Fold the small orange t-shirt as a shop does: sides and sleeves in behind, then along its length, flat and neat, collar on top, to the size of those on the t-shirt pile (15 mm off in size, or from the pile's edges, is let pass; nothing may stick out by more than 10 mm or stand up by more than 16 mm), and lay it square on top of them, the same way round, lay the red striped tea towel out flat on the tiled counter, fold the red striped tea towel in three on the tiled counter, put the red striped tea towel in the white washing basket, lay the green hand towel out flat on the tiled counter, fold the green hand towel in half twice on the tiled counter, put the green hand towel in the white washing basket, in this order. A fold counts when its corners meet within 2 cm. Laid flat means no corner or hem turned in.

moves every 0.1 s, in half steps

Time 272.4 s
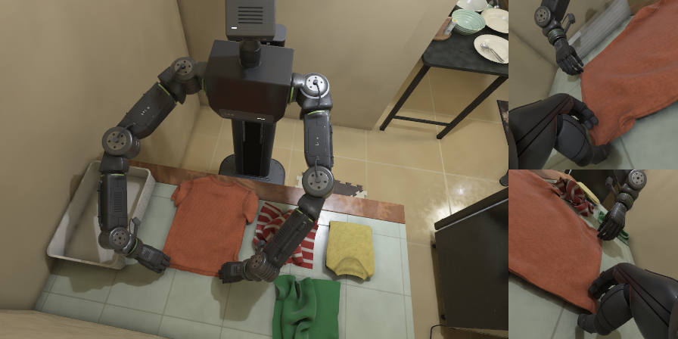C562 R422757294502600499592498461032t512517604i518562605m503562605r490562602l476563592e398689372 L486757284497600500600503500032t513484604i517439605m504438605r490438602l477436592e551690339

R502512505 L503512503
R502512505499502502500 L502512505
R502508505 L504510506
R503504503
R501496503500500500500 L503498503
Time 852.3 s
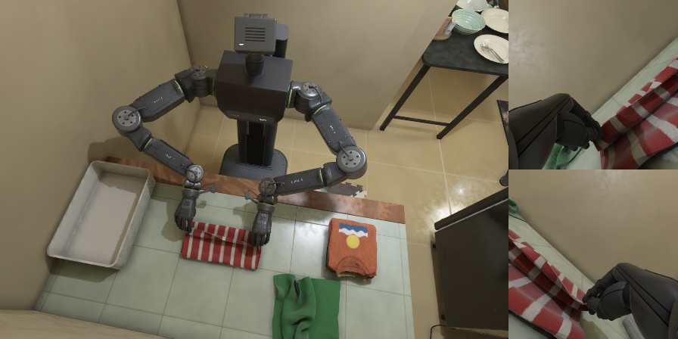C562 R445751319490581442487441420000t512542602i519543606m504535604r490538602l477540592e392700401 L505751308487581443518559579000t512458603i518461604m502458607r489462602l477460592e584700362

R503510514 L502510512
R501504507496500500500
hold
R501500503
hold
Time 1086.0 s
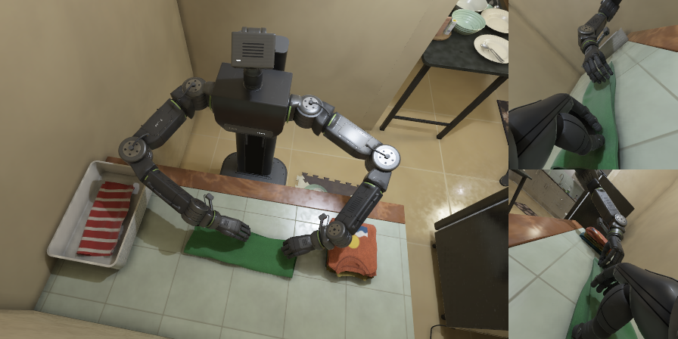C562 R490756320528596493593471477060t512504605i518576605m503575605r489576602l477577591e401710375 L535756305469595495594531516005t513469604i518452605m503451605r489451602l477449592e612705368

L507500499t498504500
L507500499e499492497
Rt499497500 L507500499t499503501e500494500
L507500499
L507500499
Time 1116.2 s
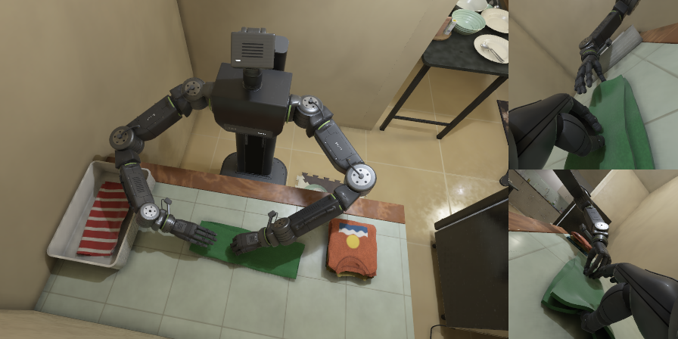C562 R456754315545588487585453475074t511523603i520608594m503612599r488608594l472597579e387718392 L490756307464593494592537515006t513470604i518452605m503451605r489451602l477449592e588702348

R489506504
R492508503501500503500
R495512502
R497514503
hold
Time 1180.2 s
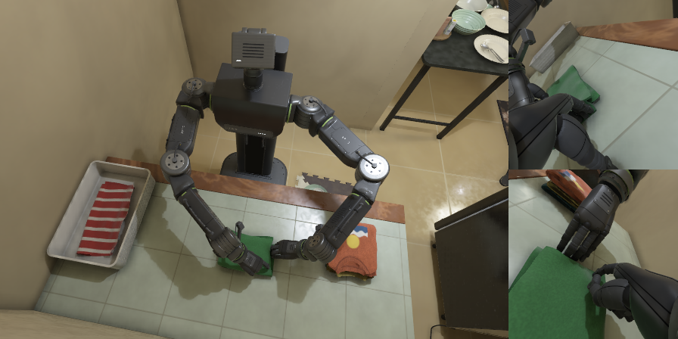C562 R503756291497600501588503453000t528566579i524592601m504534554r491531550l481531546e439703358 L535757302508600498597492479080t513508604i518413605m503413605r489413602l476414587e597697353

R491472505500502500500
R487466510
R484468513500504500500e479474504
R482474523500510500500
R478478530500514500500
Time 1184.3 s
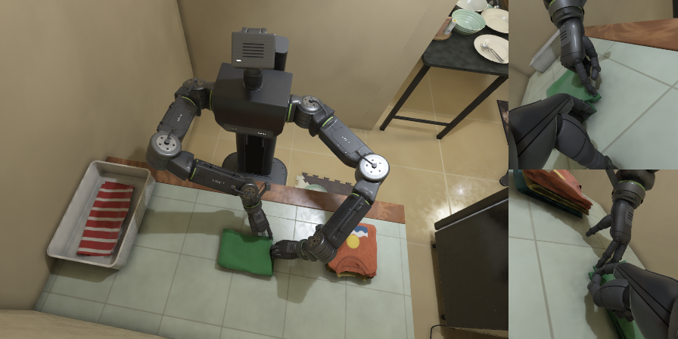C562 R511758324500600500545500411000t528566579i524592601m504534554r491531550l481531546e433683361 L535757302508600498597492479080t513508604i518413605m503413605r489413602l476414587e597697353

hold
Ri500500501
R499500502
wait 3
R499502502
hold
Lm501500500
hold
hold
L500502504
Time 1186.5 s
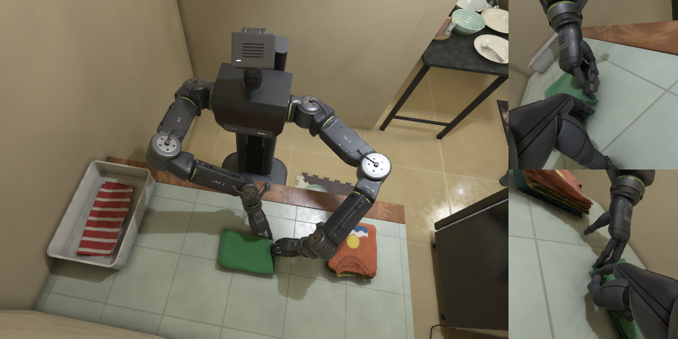C562 R511759324500600500545500411000t528566579i524593602m504534554r491531550l481531546e433684361 L536757304508600498597492479080t513508604i518413605m503413605r489413602l476414587e598697355

Ri500499501 L502502512
L502502512
Ri500498501 L502502512
hold
hold
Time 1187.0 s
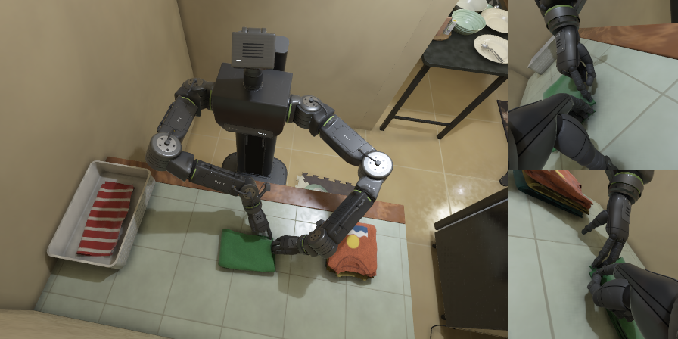C562 R511759324500600500545500411000t528566579i524592602m504534554r491531550l481531546e433684361 L536757306508600498597492479080t513508604i518413605m503413605r489413602l476414587e600697356

L499502506m502501501
Ri500499500
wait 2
L499504502m501501500
hold
R498494504
R498492504
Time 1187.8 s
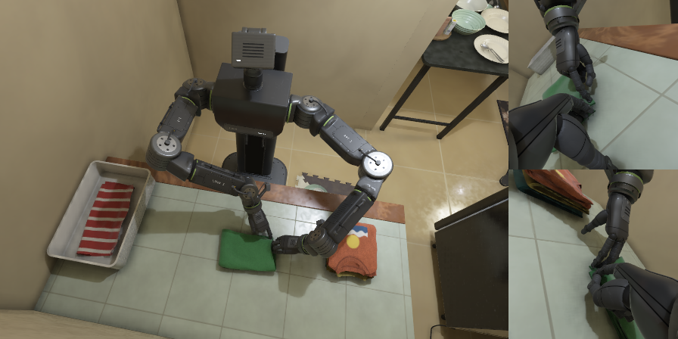C562 R511759324500600500545500411000t528566579i524592602m504534554r491531550l481531546e433684361 L536757306508600498597492479080t513508604i518413605m504413605r489413602l476414587e600697356

R498492504
R498494504
R498496506
R497498507i500501500
R496500509 Lm501502501
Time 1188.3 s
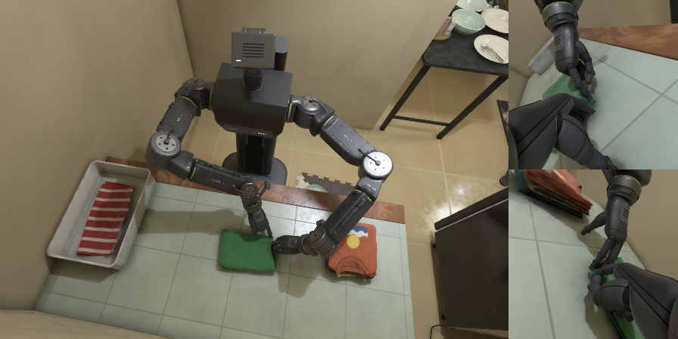C562 R511758325500600500545500411000t528566579i524592602m504534554r491531550l481531546e433683361 L536757306508600498597492479080t513508604i518413605m504412605r489413602l476414587e600697356

hold
R498502506
R498504504
R498506504
R497506501
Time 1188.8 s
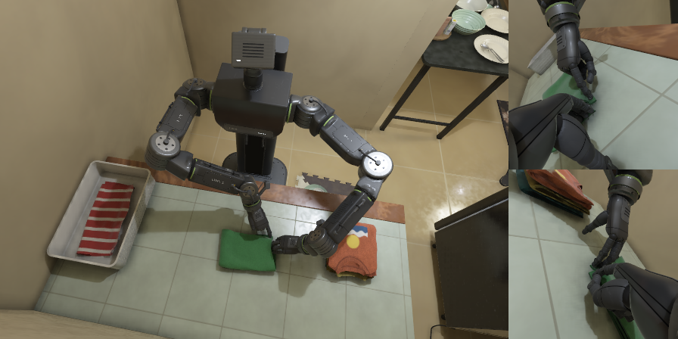C562 R511758326500600500545500411000t528566579i524593602m504534554r491531550l481531546e432684361 L536757306508600498597492479080t513508604i518413605m504413605r489413602l476414587e600697356

hold
R497504501i500499500
Lm500502500
L498504504
hold
L500504504
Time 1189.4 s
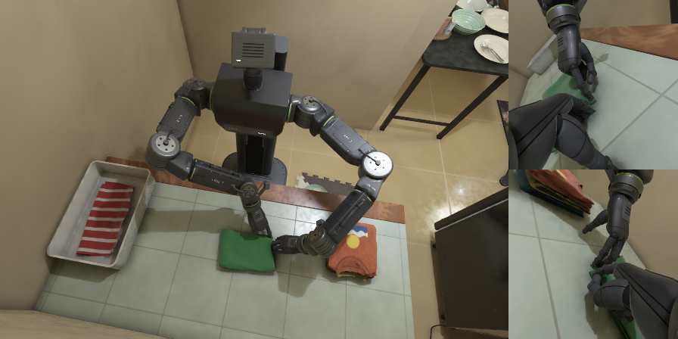C562 R511759325500600500545500411000t528566579i525593601m504534554r491531550l481531546e432684361 L536757307508600498597492479080t513508604i518413605m503413605r489413602l476414587e600697356

Ri499498501 L500504504
L501504507m501502501
hold
L501502509
R499500502500500500500 L501504509
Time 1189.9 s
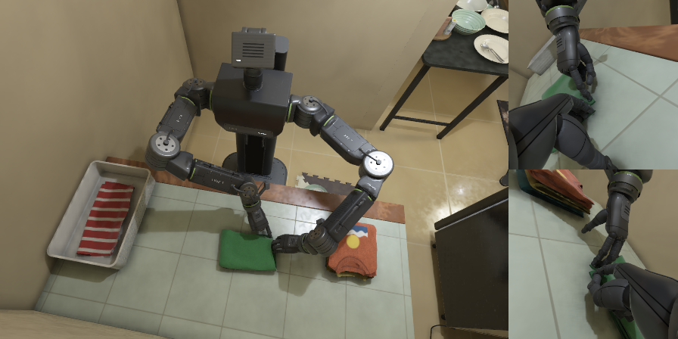C562 R511759325500600500545500411000t528566579i524593602m504534554r491531550l481531546e432684361 L536757307508600498597492479080t513508604i518413605m503413605r489413602l476414587e601697356

Ri499497501 L500504511
L500504511m502501501
L501504509i500501500
Li500502501
Li499503501m502500501
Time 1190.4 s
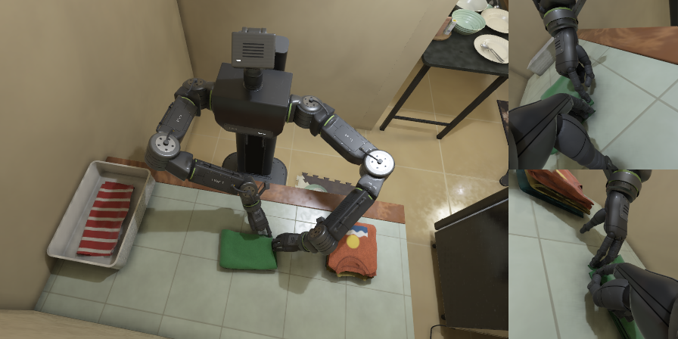C562 R511759325500600500545500411000t528566579i524592602m504534554r491531550l481531546e432684361 L536757308508600498597492479080t513508604i518414605m503413605r489413602l476414587e601697357

Li499505501
hold
Li500504501
L500502504
L501498503i500503501
L503490503
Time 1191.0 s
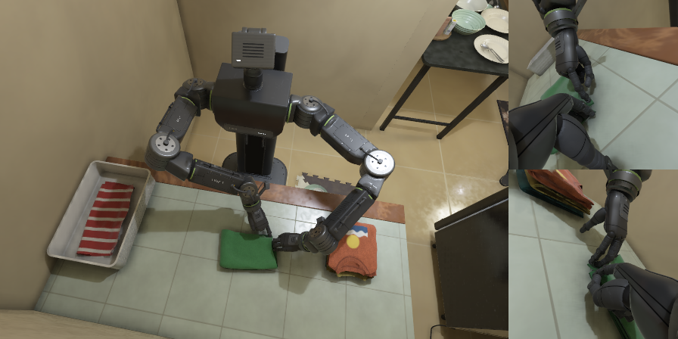C562 R511759325500600500545500411000t528566579i524592602m504534554r491531550l481531546e432684361 L537757308508600498597492479079t513508604i517420606m504413606r489413602l476414587e602697357

L506484501i501502501m501500501
L507478499i501496499
L508476497i501493499m499500500
Ri499499501 L506476496i500493498m499500499e496484498
Le496486498
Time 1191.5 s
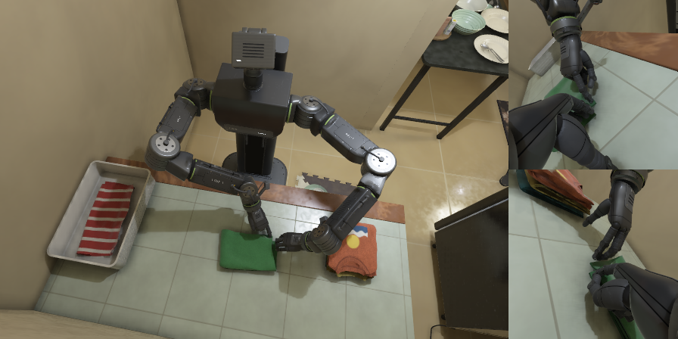C562 R511759325500600500545500411000t528566579i524592602m504534554r491531550l481531546e432684361 L538753308509600498597491479080t513508604i518414605m504413606r489413602l476414587e602695358

hold
L500496500
Ri500498500
hold
Ri500499500
L497496503499500502500t499493501i500507501m500505500r500505500l501504502
L493492501499500506500t499488501i500513501m500511500r500510500l501509504
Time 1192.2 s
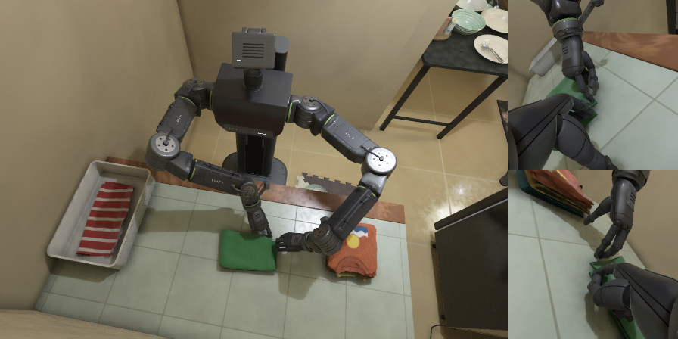C562 R511759325500600500545500411000t528566579i524592602m504534554r491531550l481531546e432684361 L539752307509600498597491479079t513506605i518415605m504414605r489414603l476415587e602694358

L491488501501498509500t500488500i500512500m500512500r500511500l501509504
L487486499502498512500t500491499i500510499m500512499r500511500l500509503
L487484499503498514500t500492500i500510500m500512500r500511500l500510501
L486484498504498515500t500489500i500512500m500512500r500511500l500513500
L486486498504496517500t500495500i500502500m499500500r500506500l500505500
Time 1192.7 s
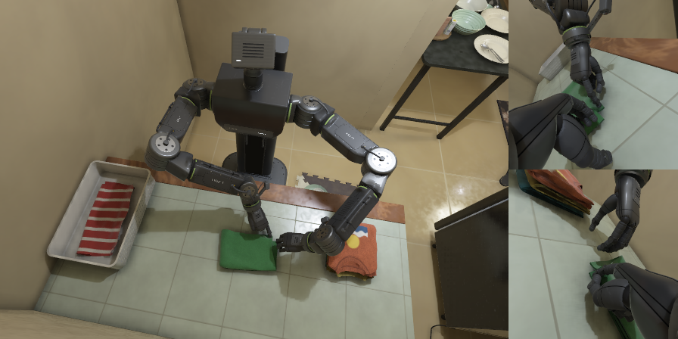C562 R511759325500600500545500411000t528566579i524592602m504534554r491531550l481531546e432684361 L536750307500600499598500480042t513489605i518435606m504434605r489433603l477433592e602695358

L485488500504496517500t501484497i500507499m500502499r500506500l500504500
L485490500504496517500t500499500i500503500m500504500
L485492500503496519500t500499500m500505500
L484496497503498519500t500501500m500499500
L484498497503498519500t501485496i500508498m500502499
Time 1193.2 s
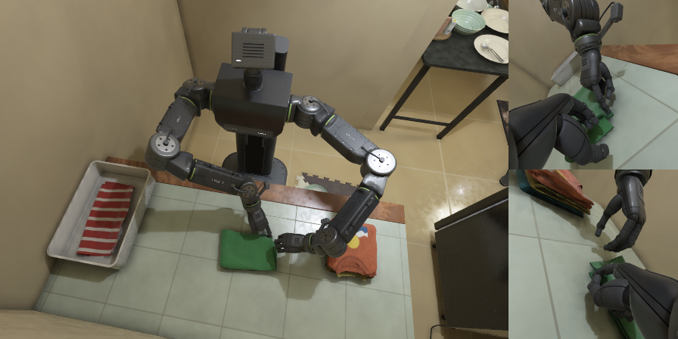C562 R511759325500600500545500411000t528566579i524592602m504534554r491531550l481531546e432684361 L533748306489599502598511482031t513482604i518439605m503438605r489438603l477437592e603697358

L484500497503498519500t500500501i500500499m500502500
L485502500503496519500t500496500i500502500
L485502500503496519500t499507502i500496501
L487504501503496519500
L487506501502498516500
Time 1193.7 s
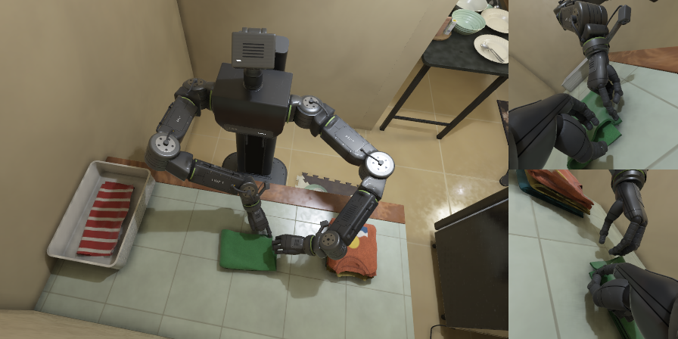C562 R511759325500600500545500411000t528566579i524592602m504534554r491531550l481531546e432684361 L530748306475597504596525485025t513478604i518441605m503439605r489439603l477437592e603701358

L487506499502498516500
L487508499503498514500
L489508500503498514500
L491506501
L495504502
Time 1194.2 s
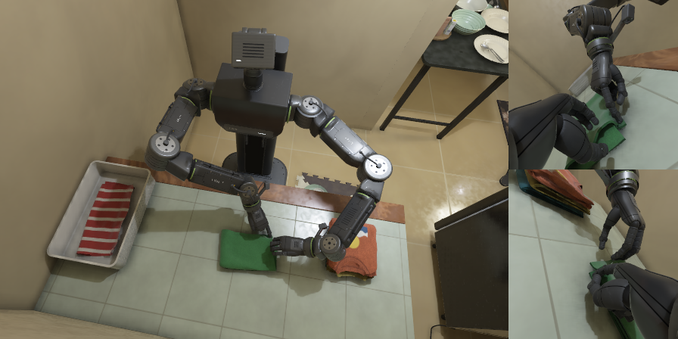C562 R511759325500600500545500411000t528566579i524592602m504534554r491531550l481531546e432684361 L527750305464593505592536487029t512481605i518440605m503439605r489439603l477437592e603705358

L497500503499500502500
hold
hold
L497500503500498500500
L492500503500496500500
L490502502500492500500
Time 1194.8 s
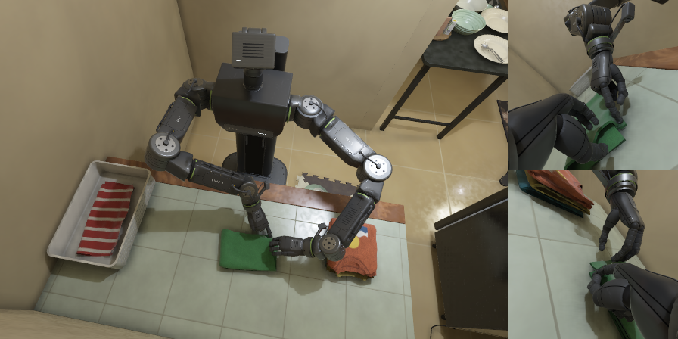C562 R511759325500600500545500411000t528566579i524592602m504534554r491531550l481531546e432684361 L526751305463593505592537487029t512481605i518440605m503439605r489439603l477437592e603705358

L488504503499492502500
L486506503499490502500
Ri500498501 L483506504500490500500
L482506506500492500500
L481508505500494500500
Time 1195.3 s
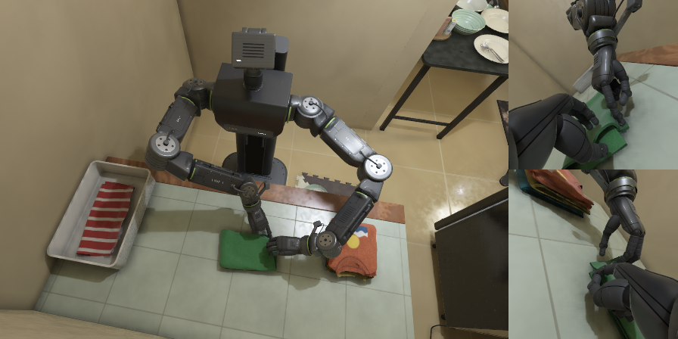C562 R511759325500600500545500411000t528566579i524592602m504534554r491531550l481531546e432684361 L523752305462593502592538494029t512481605i518440605m503439605r489439603l477437592e604706359

L481510505
L479510504
L481510505
L482508506
L488506503
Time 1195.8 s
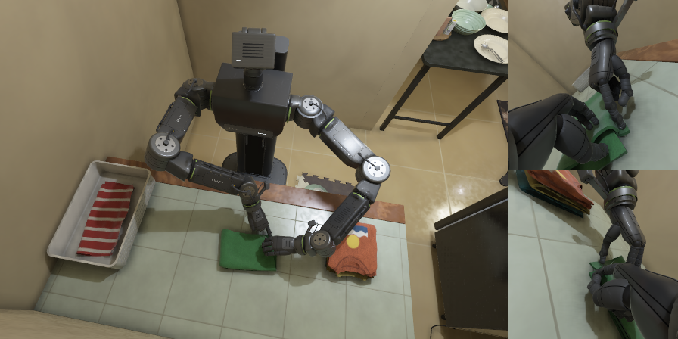C562 R511759325500600500545500411000t528566579i524592602m504534554r491531550l481531546e432684361 L519754306462593502592538495029t512481605i518440605m503439605r489439603l477437592e602707358

Ri500499500
hold
hold
hold
Lt500493499i500504500m500504500r500506500l500504500
hold
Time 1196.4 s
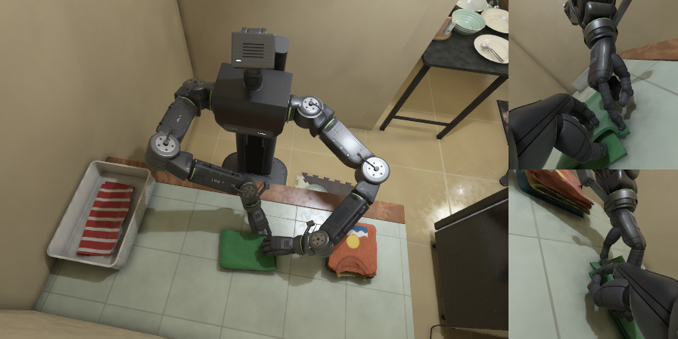C562 R511759325500600500545500411000t528566579i524592602m504534554r491531550l481531546e432684361 L519755306462593502592538495024t512478604i518442605m503441605r489442603l477439592e602707358

Lt500494500i500505500m500504500r500506500l500504500
Lt500497500i500505500m500504500r500506500l500505500
Lt500497500i500505500m500504500r500506500l500505500
Lt500496500i500505500m500504500r500506499l500505500
Lt500496500i500505500m500504500r500506499l500505500
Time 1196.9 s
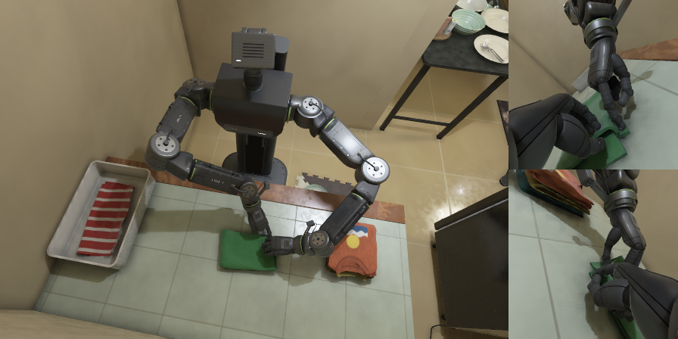C562 R511759325500600500545500411000t528566579i524592602m504534554r491531550l481531546e432684361 L519755306462593502592538495011t512472604i518449605m504448605r489451602l477446592e602707358

Lt500496500i500505500m500505500r500506500l500505500
Lt500496500i500505500m500505500l500506500
Ri499499501 Lt500495500i500506500m500505500r500505500l500506500
Lt500495500i500506500m500505500r500506500l500506500
L498498504t500494500i500507499m500505500r500506500l500506500
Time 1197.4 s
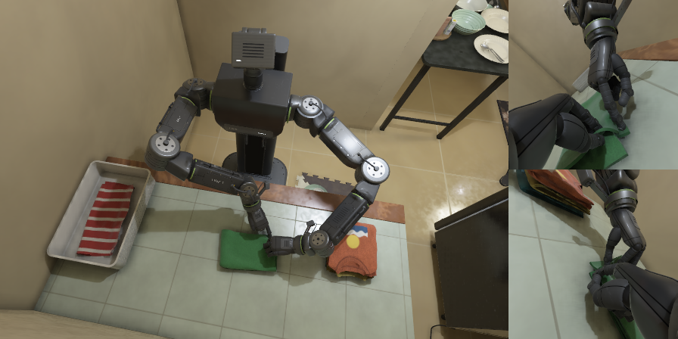C562 R511759325500600500545500411000t528566579i524592602m504534554r491531550l481531546e432684361 L519755306462593502592538495002t512469606i518454607m503454606r489459603l476455592e602707358

Lt500492499i500508497m500506499l500506500
Lt500496499i500505499m500507499
Li499503499m500507499
Lt501487496i498507498m500504498
Ri500499500 Lt502479493i498510496m501504496
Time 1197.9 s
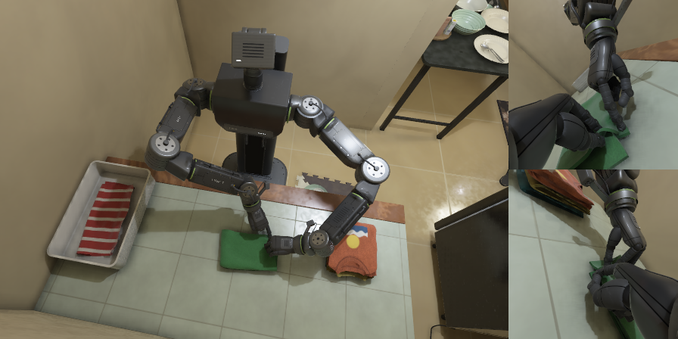C562 R511759325500600500545499411000t528566579i524592602m504534554r491531550l481531546e432684361 L519755306462593502592538495000t512469606i518456606m503457607r489462603l476460592e602707358

Lt503473490i499513495m501505496
hold
L497498501
hold
L497496501m500508496
hold
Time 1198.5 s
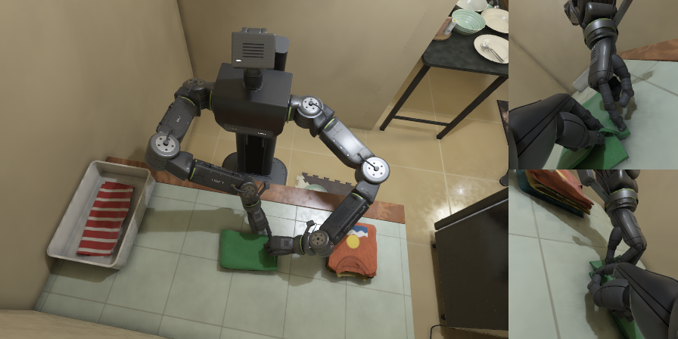C562 R511759325500600500545500411000t528566579i524592602m504534554r491531550l481531546e432684361 L519754306462593502592538495000t513467606i520456606m503455606r489462603l476460592e602707358

L497496503
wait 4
Ri500498501
hold
hold
hold
Ri500499500 L500498500
L503496499
L503494497
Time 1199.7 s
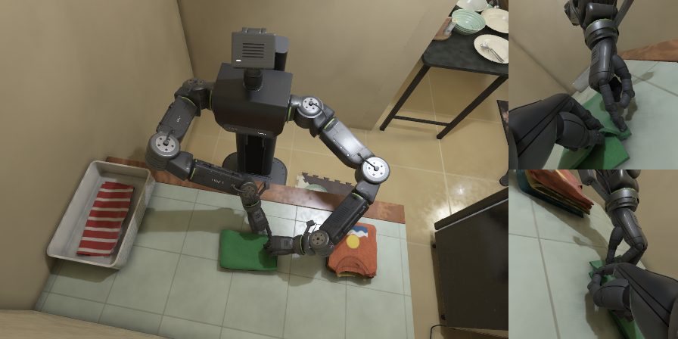C562 R511759325500600500545500411000t528566579i524592602m504534554r491531550l481531546e432684361 L519754306462593502592538495000t513467606i520456606m502456606r489462603l476460592e602707357

L503492497
L505494498
L505494498
L507496499
L507496499
